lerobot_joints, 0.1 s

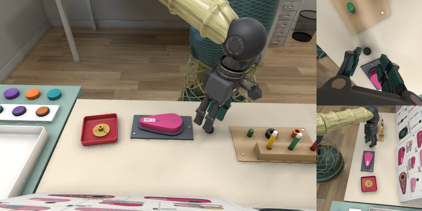R joints 129 30 55 103 115 79 4, 724 -116 862, 2 -14 -99, 82 -57 10, 52. Torso joints 394. Camera 1164 -184 1311, -71 -12 -69, -17 99 -1
{"j1.pos": 129.0, "j2.pos": 30.3, "j3.pos": 55.2, "j4.pos": 103.1, "j5.pos": 115.4, "j6.pos": 78.6, "j7.pos": 3.8, "grip.pos": 47, "t1.pos": 394.0}

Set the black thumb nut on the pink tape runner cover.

{"j1.pos": 125.4, "j2.pos": 33.8, "j3.pos": 59.0, "j4.pos": 103.4, "j5.pos": 115.6, "j6.pos": 76.9, "j7.pos": -15.0, "grip.pos": 47, "t1.pos": 394.1}
